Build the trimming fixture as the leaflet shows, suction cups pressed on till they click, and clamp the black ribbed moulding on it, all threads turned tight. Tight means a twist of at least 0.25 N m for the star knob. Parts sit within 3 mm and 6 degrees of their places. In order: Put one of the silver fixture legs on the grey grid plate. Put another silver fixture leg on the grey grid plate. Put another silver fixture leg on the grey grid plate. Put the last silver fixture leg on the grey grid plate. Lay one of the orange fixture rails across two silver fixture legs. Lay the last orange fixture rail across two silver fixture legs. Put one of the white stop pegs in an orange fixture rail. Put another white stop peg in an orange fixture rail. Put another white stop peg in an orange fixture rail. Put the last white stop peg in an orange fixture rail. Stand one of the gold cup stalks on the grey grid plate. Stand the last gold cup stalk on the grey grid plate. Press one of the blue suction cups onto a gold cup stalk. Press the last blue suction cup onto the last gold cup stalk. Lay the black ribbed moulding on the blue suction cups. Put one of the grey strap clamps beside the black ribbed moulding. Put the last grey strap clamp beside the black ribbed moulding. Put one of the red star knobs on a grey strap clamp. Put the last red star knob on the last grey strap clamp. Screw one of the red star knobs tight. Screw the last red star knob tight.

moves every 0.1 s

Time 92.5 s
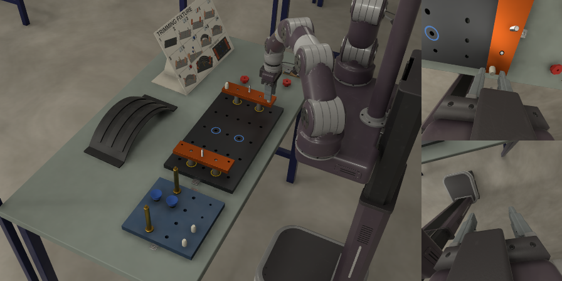C544 R640756645500600500545500589074e622645603 L554800626500600500545500590031e561695573

L486482471
L480496458
L476504450
L475505449
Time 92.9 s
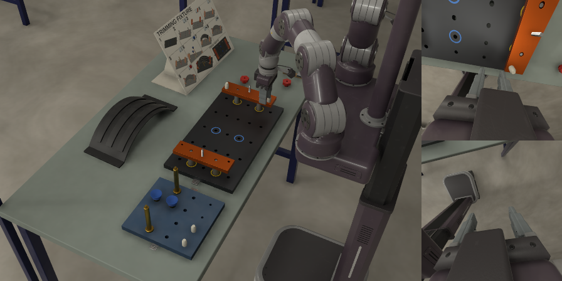C544 R640756644500600500545500589074e622645603 L546794610501600501544499590031e556684565

L475505449
L476505450
L476506450
L476506449
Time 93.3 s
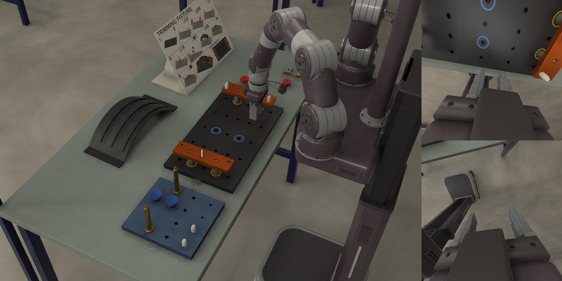C544 R640756644500600500545500589074e622645603 L536796590501600501544499590031e549679557

L475505449
L475505449499500500503
L475506449
L476506449
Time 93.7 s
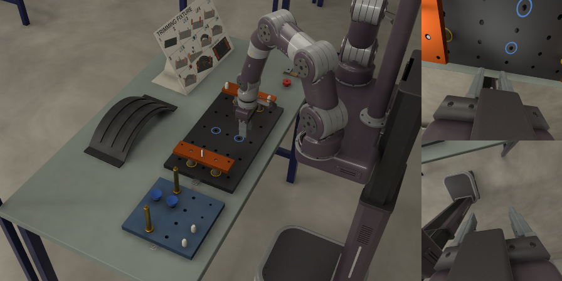C544 R640756644500600500545500589074e622645603 L526799570501600501544499590034e540677547

L476505450
L475505450
L475506449
L475506449
